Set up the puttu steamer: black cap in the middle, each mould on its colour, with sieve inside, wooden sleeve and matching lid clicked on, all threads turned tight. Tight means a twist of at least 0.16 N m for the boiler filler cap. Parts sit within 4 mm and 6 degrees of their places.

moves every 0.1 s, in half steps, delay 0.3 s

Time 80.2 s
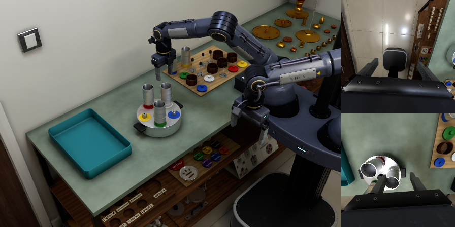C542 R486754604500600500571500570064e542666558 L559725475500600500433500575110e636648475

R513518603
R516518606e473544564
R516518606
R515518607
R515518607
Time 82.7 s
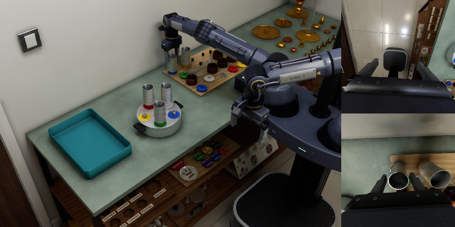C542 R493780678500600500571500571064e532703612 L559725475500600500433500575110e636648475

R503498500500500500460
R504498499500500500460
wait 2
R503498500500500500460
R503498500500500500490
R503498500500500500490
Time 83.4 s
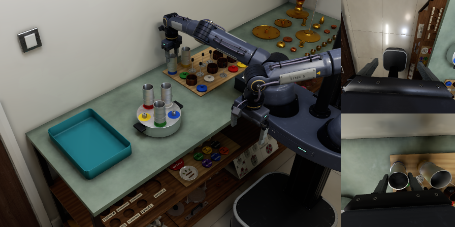C542 R494780678500600500571500571052e532703612 L559725475500600500433500575110e636648475

R503484500501500501490e496500496
R501456499
R502430487500500500500
R503414468
R506416447
R503426428
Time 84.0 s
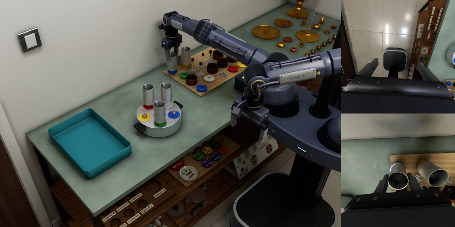C542 R494776678500600500571500570052e532701611 L559725475500600500433500575110e636648475

R504440417
R504448411
R506452407e515440423
R505454405
R503454404
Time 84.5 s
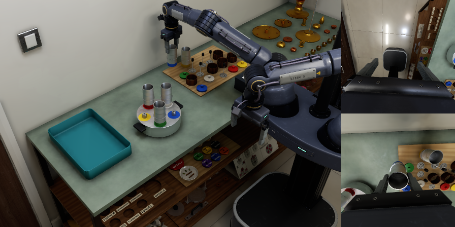C542 R494756662500600500571500571052e533682596 L559725475500600500433500575110e636648475

R505454405
R504454408
R504454408e538458443
R505456405e540462443
R505460405
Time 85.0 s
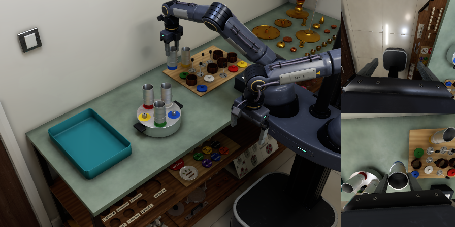C542 R494744637500600500571500570052e541666576 L559725475500600500433500575110e636648475

R505466403
R503478401
R504490398
R505496397e529494445
R505498394
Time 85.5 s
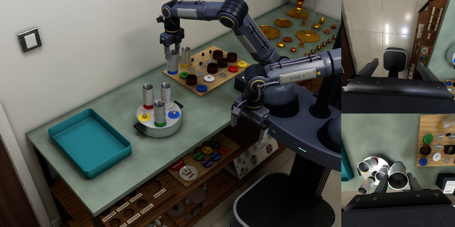C542 R495734611500600500571500570052e553655562 L559725475500600500433500575110e636648475

R505498397
R504496408
R505498421
R503498446
R503496476
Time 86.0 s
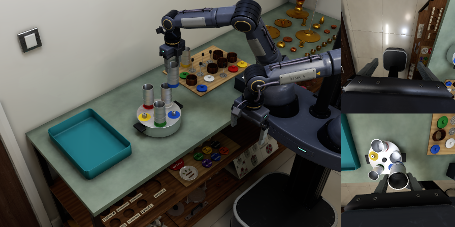C542 R495733583500600500571500570052e562652548 L559725475500600500433500575110e636648475

hold
hold
R503498500
R503512500
R504534499
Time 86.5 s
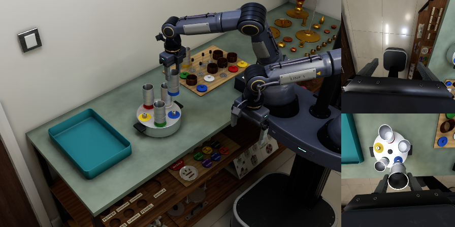C542 R496733571500600500571500570052e566652543 L559725475500600500433500575110e636648475

R504554499
R503566500e473522484
R503572500
R503572500
R504566502
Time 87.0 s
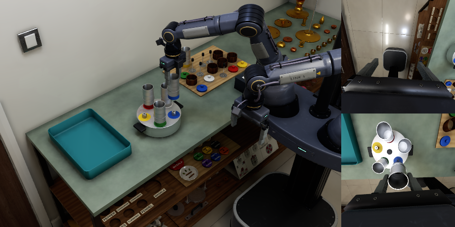C542 R496740571500600500571500570052e563654542 L559725475500600500433500575110e636648475

R504550502
R503534500
R504524499
R503518500
R503518500
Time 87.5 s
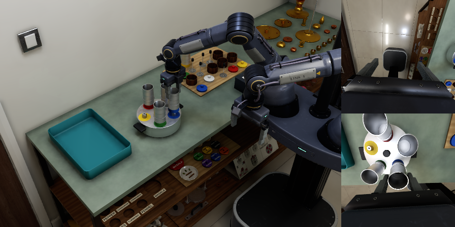C542 R496759571500600500571500571052e555660540 L559725475500600500433500575110e636648475

R503512500
R503504500
hold
hold
R503502500501500499510
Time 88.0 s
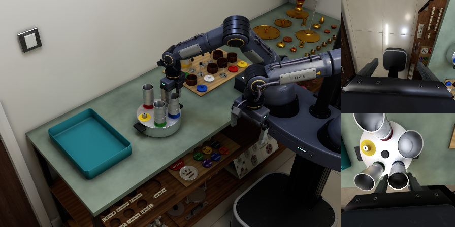C542 R496765571500600500571500571052e553662540 L559725475500600500433500575110e636648475

hold
hold
hold
hold
hold
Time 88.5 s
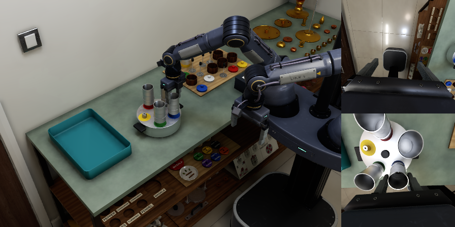C542 R496765571500600500571500571052e552662540 L559725475500600500433500575110e636648475

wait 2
R503466500
R504436504e528476502
R508428530e525474516
R512440562e513476533
R513472587e494486545
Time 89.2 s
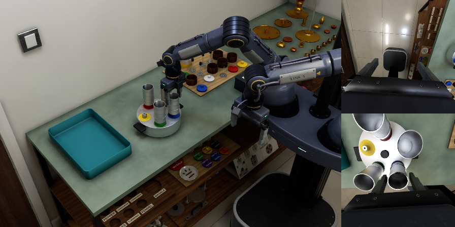C542 R496763571500600500571499570062e553661540 L559725475500600500433500575110e636648475

R516500603e478498551
R517512610e471504555
R517514607e470508556
R519512609e468512558
R519514609501500501503e467518559
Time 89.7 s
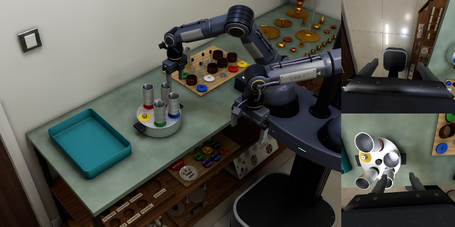C542 R498752589500600500571500570062e555656549 L559725475500600500433500575110e636648475

R517514607e467522559
R517514607e466528562
R517512607500500500500e466532564
R517512607e468536566
R519514612e470542569
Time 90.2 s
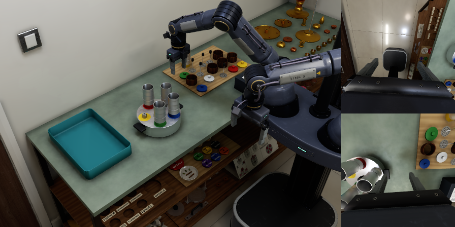C542 R502757619500600500571500571062e546660566 L559725475500600500433500575110e636648475

R520516610e473546572
R519514609e478550575
R519514609e484554578
R519514612e489560582
R517514610
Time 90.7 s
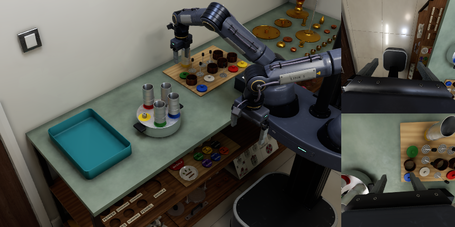C542 R506761649500600500571500571065e538671585 L559725475500600500433500575110e636648475

R517514607
R518512605
R517512595
R514510573
R507504539
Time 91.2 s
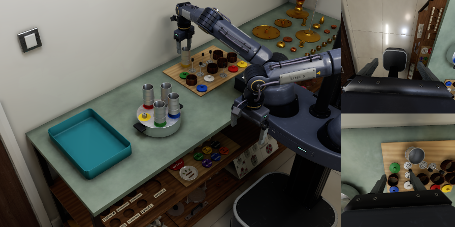C542 R510765679500600500571500571065e536687608 L559725475500600500433500575110e636648475

R503498513
hold
hold
R504516499
R504536499
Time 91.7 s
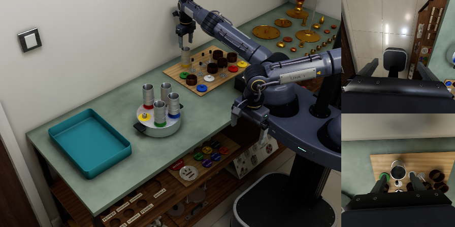C542 R513768695500600500571500571065e541698623 L559725475500600500433500575110e636648475

R504544499
R503540500
R503534500
R503526500
R504514499
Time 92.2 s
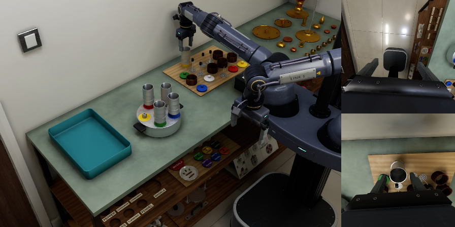C542 R513774695500600500571500571065e541701623 L559725475500600500433500575110e636648475

hold
hold
hold
R503498500500500500460
R503498500500500500460
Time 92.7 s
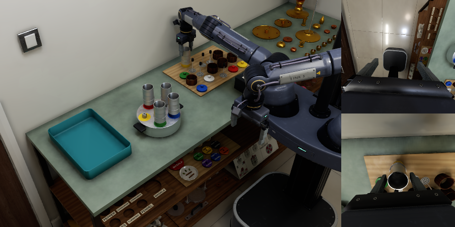C542 R513780695500600500571500571065e540704623 L559725475500600500433500575110e636648475

R503498500500500500460
hold
R503498500500500500460
R503498500500500500490
R503492500500500500490
R501468499501500501490
R501438499e500476494
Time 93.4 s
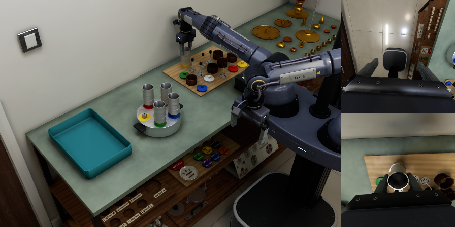C542 R513780695500600500571500571051e540704623 L559725475500600500433500575110e636648475

R503412497
R503400497
R498396486
R492402470
R480430441
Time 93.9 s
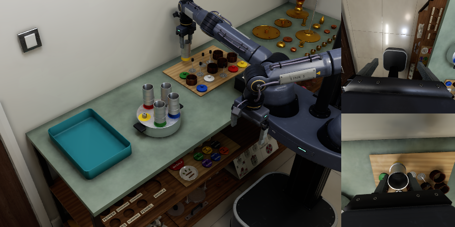C542 R513766695500600501571500571051e541699622 L559725475500600500433500575110e636648475

R468458416
R463474404e478452421
R466476404e481460424
R465478403
R464478401
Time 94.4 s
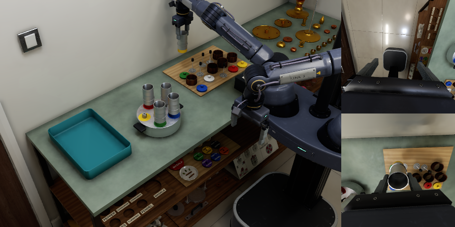C542 R507747680500600501571499571051e540683611 L559725475500600500433500575110e636648475

R464476401
R465476403
R462478400497500500500
R464476401
R463478404e505484445
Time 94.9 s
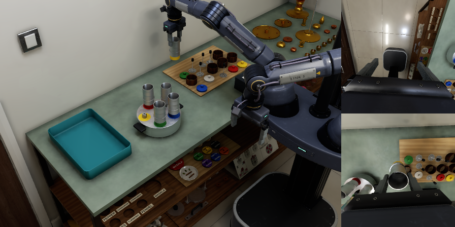C542 R497742654500600501571499571051e539671590 L559725475500600500433500575110e636648475

R465478403e505488445
R465478403
R464476401
R463480404
R463486404
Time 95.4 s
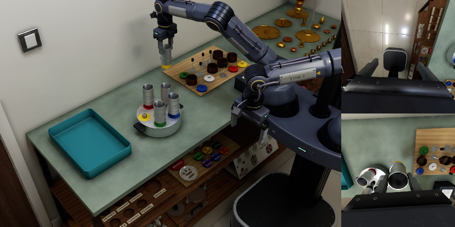C542 R486736627500600500571500570051e541665574 L559725475500600500433500575110e636648475

R462490400
R464494401e493514453
R464498401
R464498401
R465496403
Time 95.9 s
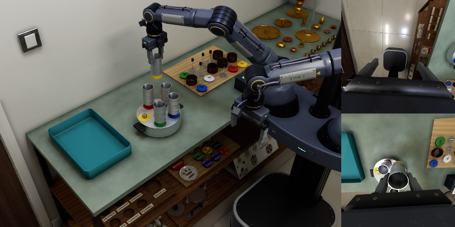C542 R475733600500600500571500570051e543664563 L559725475500600500433500575110e636648475

R465496403
R468498416
R476498433
R491498465
R501496489
